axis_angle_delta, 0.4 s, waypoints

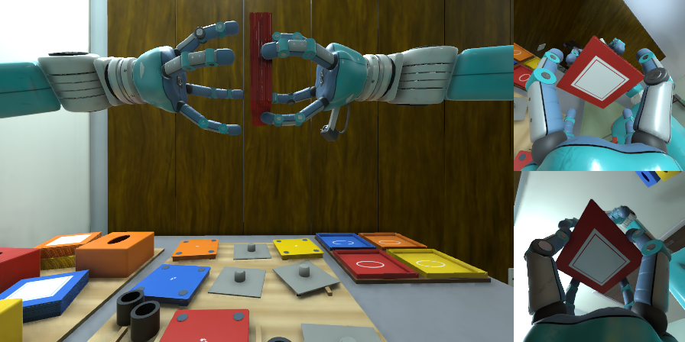R 447 -17 377, -1 100 -1, -99 -1 11, 98, tips 0 -56 124, 54 0 124, 0 55 124, -54 0 124. L 448 35 375, 0 -100 1, -10 1 100, 123, tips 0 68 123, 68 0 124, 0 -68 123, -68 0 123. Base. Head 0 0. Camera 167 0 247, 100 0 0, 0 -100 0

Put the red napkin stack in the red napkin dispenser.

right position: 0.1 0.0 -0.1; rotation: -0.06 0.99 -0.14 0.1; gripper: 8.3; thumb: 0.0 0.8 0.0; index: -1.5 0.2 0.0; middle: 0.0 -1.6 0.0; ring: 1.5 0.2 0.0
left position: 0.1 0.3 -0.2; rotation: 0.98 0.20 0.03 0.5; gripper: 12.6; thumb: 0.0 0.4 0.0; index: 0.5 0.0 0.0; middle: 0.0 -0.4 0.0; ring: -0.4 0.0 0.0
base: 0.0 0.0 0.0
